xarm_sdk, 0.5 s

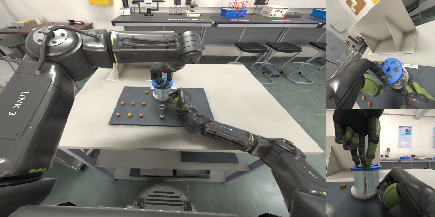R 547 -19 876, 62 54 -57, 78 -32 54, 0, tips 21 44 81, 17 50 125, 6 43 74, -10 41 66, -22 39 60. L 527 24 966, 6 6 -100, -70 -71 -8, 21, tips 15 -29 125, 24 -65 126, 6 -65 125, -10 -40 66, -21 -40 59. Base. Head 2 48. Camera 94 5 1275, 67 3 -74, 4 -100 0
right.set_servo_cartesian([547.2, -18.5, 875.9, 136.5, -38.2, 98.2])
right.set_gripper_position(0)
right.move_thumb(21.3, 44.3, 80.6)
right.move_index(16.8, 50.2, 125.2)
right.move_middle(6.1, 43.3, 74.0)
right.move_ring(-9.9, 40.6, 65.8)
right.move_little(-22.3, 38.6, 60.0)
left.set_servo_cartesian([526.9, 23.9, 966.3, -175.3, -0.1, -44.3])
left.set_gripper_position(184)
left.move_thumb(14.9, -28.9, 124.6)
left.move_index(23.6, -64.8, 125.5)
left.move_middle(5.8, -64.6, 125.4)
left.move_ring(-9.7, -40.1, 65.6)
left.move_little(-21.5, -39.5, 59.3)
base.move(0.0, 0.0, 0.0)
head.move(2.3, 48.0)

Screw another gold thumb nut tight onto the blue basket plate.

right.set_servo_cartesian([548.0, -18.3, 869.9, 137.4, -38.3, 97.6])
right.set_gripper_position(2)
right.move_thumb(21.2, 44.6, 80.5)
right.move_index(15.8, 54.1, 125.1)
right.move_middle(6.1, 43.3, 73.9)
right.move_ring(-10.0, 39.8, 66.3)
right.move_little(-22.2, 38.7, 60.6)
left.set_servo_cartesian([529.0, 24.6, 961.9, -174.9, 0.4, 1.1])
left.set_gripper_position(90)
left.move_thumb(14.8, -30.6, 124.7)
left.move_index(23.6, -56.1, 125.7)
left.move_middle(6.6, -55.4, 125.5)
left.move_ring(-9.7, -40.2, 65.5)
left.move_little(-21.3, -39.5, 59.3)
